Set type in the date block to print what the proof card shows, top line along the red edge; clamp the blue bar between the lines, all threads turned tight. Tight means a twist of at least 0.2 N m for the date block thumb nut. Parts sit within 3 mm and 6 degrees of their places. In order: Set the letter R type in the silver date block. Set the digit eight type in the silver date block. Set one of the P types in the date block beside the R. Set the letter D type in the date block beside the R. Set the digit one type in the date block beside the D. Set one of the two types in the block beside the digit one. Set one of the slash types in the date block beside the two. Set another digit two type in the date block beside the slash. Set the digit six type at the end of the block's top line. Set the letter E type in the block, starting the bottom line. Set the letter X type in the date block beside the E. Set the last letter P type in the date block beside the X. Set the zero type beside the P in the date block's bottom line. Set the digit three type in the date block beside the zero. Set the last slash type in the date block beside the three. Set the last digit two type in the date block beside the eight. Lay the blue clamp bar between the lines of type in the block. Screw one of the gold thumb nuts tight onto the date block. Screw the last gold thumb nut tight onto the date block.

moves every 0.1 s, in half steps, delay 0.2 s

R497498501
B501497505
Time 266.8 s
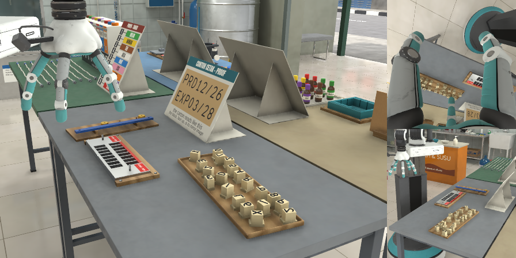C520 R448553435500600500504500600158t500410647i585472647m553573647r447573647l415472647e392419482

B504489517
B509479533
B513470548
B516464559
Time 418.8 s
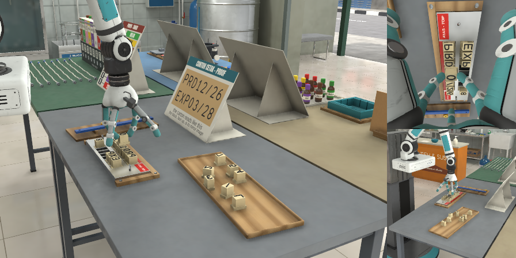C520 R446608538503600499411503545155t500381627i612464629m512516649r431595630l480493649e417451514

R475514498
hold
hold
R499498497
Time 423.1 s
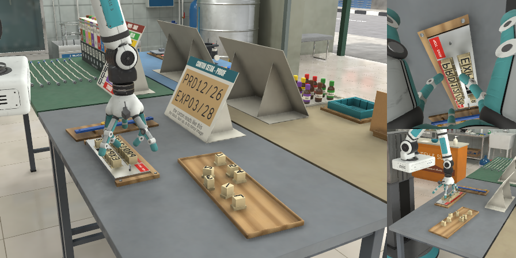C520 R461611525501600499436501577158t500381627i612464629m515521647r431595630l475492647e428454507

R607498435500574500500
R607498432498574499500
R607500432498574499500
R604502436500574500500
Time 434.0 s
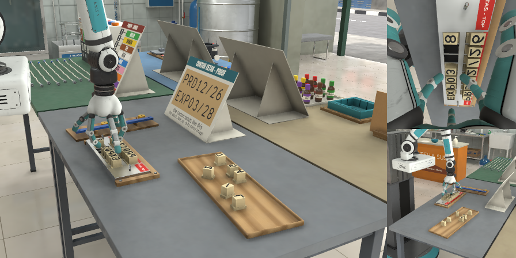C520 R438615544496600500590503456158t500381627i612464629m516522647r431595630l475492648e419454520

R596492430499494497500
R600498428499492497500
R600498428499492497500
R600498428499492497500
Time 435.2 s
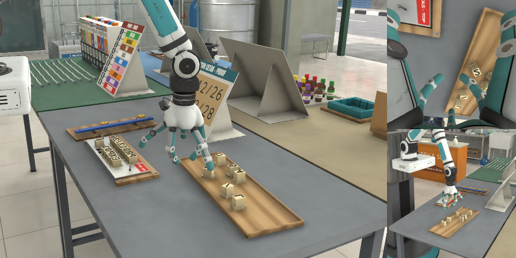C520 R501611500498600500596502471158t500381627i612464629m515521647r431595630l475492647e446466490

R576508445499494497500
R558512457499494497500
R535514473
R516514487
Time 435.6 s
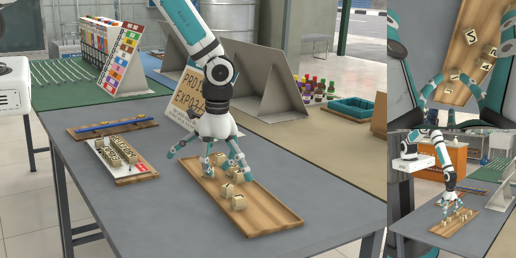C520 R521614486499600500597501477158t500381627i612464629m515521647r431595630l475492647e454475484

R503508495
hold
hold
hold
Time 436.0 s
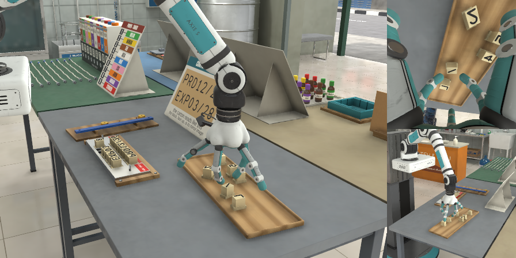C520 R524616485500600500597500477158t500381627i612464629m515521647r431595630l475492647e455477483

hold
hold
hold
R499498502
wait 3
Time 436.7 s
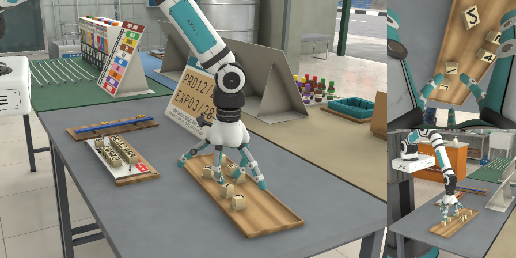C520 R524616485500600500597500477158t500381627i612464629m515521647r431595630l475492647e455477483

R499514502500498500500
R498530503
R496530502
R497520501
R498510499
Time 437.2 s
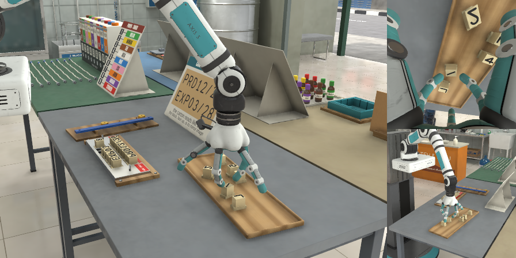C520 R524620485500600500598500478158t500381627i612464629m515521647r431595630l475492647e457481483

hold
hold
hold
Rm499498500l502501500
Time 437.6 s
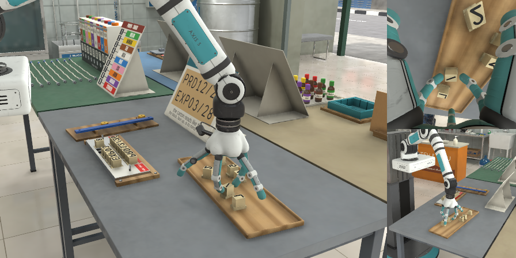C520 R524622485500600500598500478158t500381627i612464629m515521647r431595630l476492647e458482483

hold
Rm499498500l502501500
Rm499498500l502501500
Rm498498500l502501500
Rl502501500
Rm498498500l502501500
Rm499498500l502501500
Rm499498500l502500500
Rm499498500l502500500
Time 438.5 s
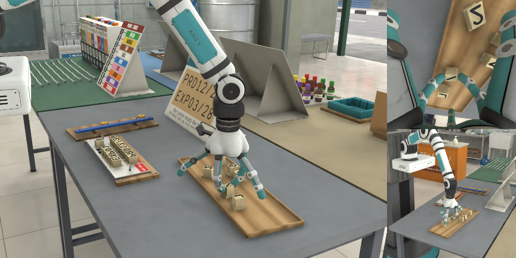C520 R524622485500600500598500478156t500381627i612464629m513518647r431595630l479494647e458482483

Rl503500500
Rm498498500
hold
Rl502501500
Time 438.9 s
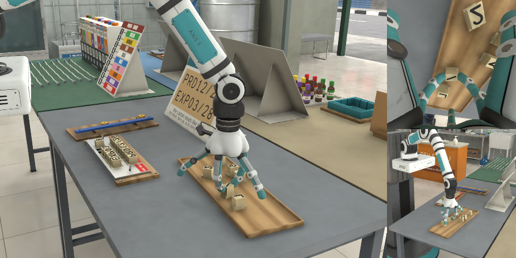C520 R524622485500600500598500478155t500381627i612464629m512516648r431595630l480493648e458482483

R498496499l502502500
R498484499m498499500
R497468501
R497452501
R492442504
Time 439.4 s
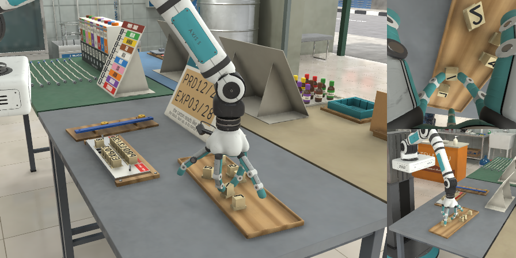C520 R524620485500600500598500478155t500381627i612464629m512517649r431595630l480494648e456479483

R470450519500502500500
R445464538
R421478555500504500500
R406486567500506500500
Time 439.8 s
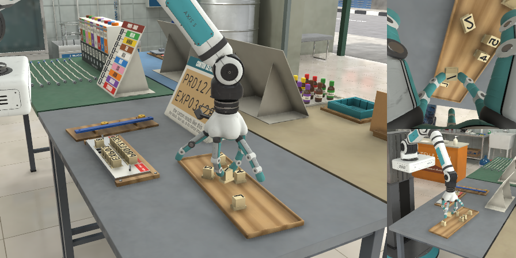C520 R519610488500600500597500477155t500381627i612464629m512517649r431595630l480494648e450470485

R398494571502506501500
R397498573501506503500
R398500571501508503500
R398498571502508501500
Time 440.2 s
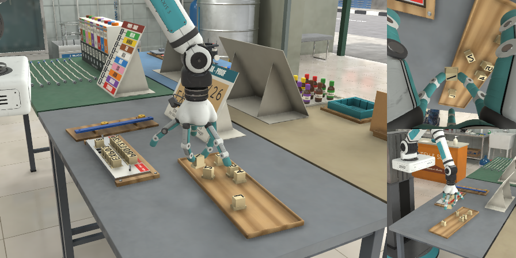C520 R499607503500600500596500473155t500381627i612464629m512517649r431595630l480494648e440460493

R398498571502508501500
R398498571501508503500
R399498570501508503500
R399498570502508501500
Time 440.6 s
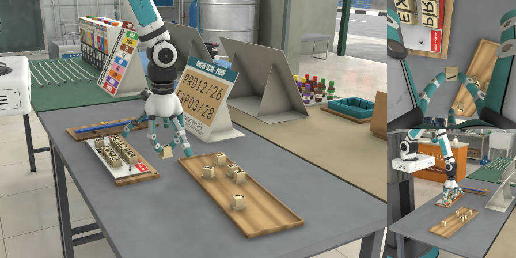C520 R477607519500600500594500467155t500381627i612464629m512517649r431595630l480494648e431455503

R399498570503508502500
R399500570503508502500
R402502569502508501500
R407502565502508501500
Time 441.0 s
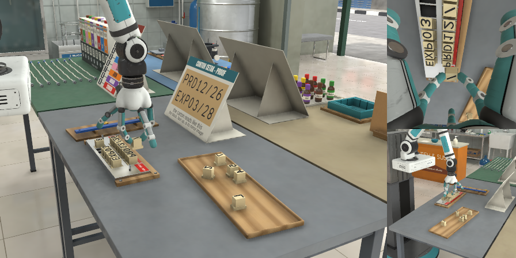C520 R455607535499600500592501461155t500381627i612464629m512517649r431595630l480494648e421451512

R421506555502506504500
R439512543503504502500
R463514526502502501500
R480514511502502501500
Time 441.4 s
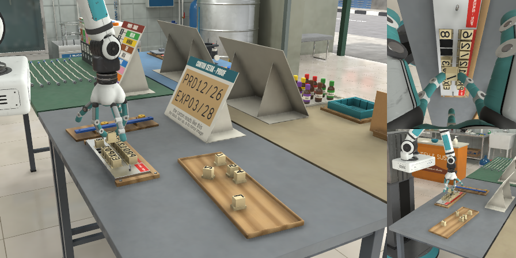C520 R436609548498600501590502457155t500381627i612464629m512517649r431595630l480494648e413451520

R492508504
hold
hold
hold
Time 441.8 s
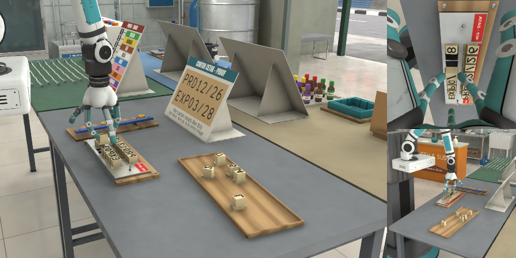C520 R432611551498600501590502456155t500381627i612464629m512517649r431595630l480494648e412453523

hold
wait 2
R501498496
hold
hold
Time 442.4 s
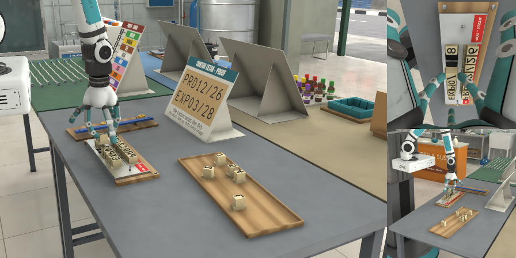C520 R432611551498600501590502456155t500381627i612464629m512517649r431595630l480494648e413453523

hold
R498512499501498498500
R496526499502496497500
R497528498
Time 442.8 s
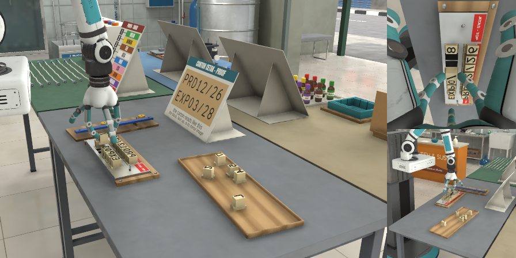C520 R433612551498600502590502456155t500381627i612464629m512517649r431595630l480494648e413453524

R499520497
R499514497
R498510499
R498508499
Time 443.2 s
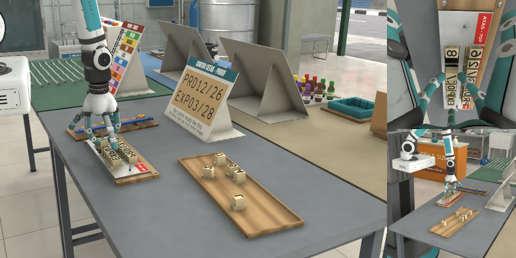C520 R432617551499600502590502457155t500381627i612464629m512517649r431595630l480494648e416457527

R499506497
R499506497
R499508497
hold
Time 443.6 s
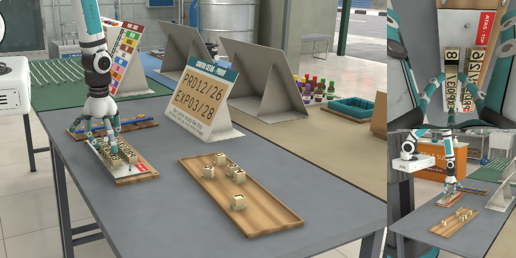C520 R432619551499600502590502457155t500381627i612464629m512517649r431595630l480494648e417459528

hold
R498498499
hold
Rm502502500l497499500
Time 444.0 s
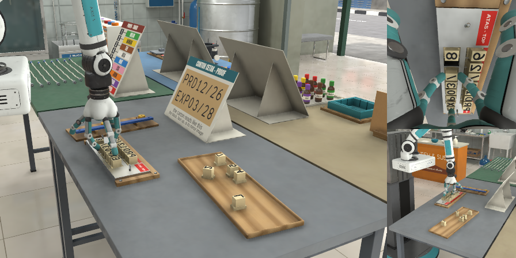C520 R432620551499600502590502457155t500381627i612464629m512517649r431595630l480494648e417459529

Rl498499500
Rl498499500
Rm501502500l498499500
Rm501502500l498499500
Rm501502500l498499500
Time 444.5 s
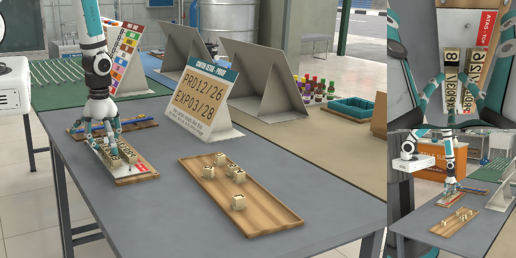C520 R432620551499600502590502457157t500381627i612464629m514520649r431595630l477492648e417459529

Rm501502500l498499500
Rm502502500l498499500
Rl498500500
Rm502502500
Rm502502500
Rl500500499
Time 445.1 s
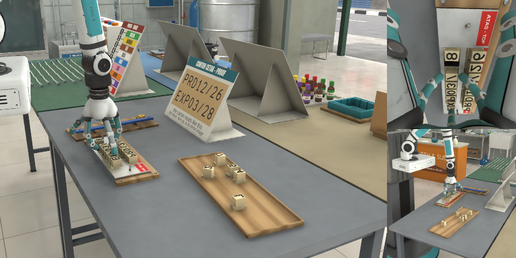C520 R432620551499600502590502457158t500381627i612464629m515520648r431595630l475492648e417459529

Rm502502500l500500499
R499496497
R499486497m501502500l500500499
R502474497m501502500
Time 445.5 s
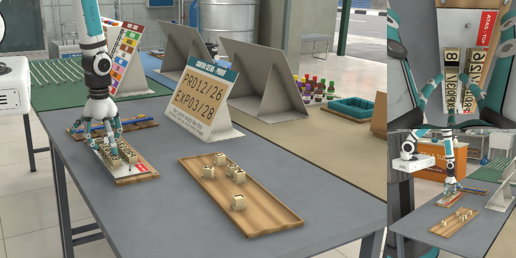C520 R432620551499600502590502457158t500381627i612464629m515520647r431595630l475492648e417459529

R518464488500504500500m500500499
R539464478500508500500
R568472464500514500500
R592482454500520500500
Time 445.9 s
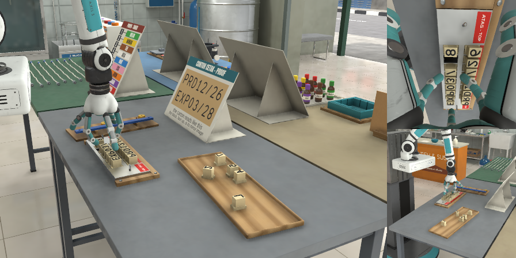C520 R435615550499600502589502455158t500381627i612464629m516522647r431595630l475492647e416454523

R605492448500528500500
R606498444498532499500
R606498444498534499500
R605498446498536499500
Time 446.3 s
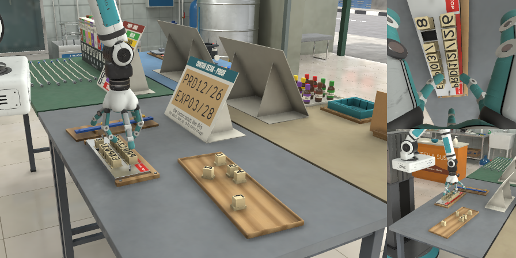C520 R455612540499600503580502441158t500381627i612464629m516522647r431595630l475492647e426455513

R606498447497536498500
R606500447497534498500
R606500447498534499500
R605498446498534499500
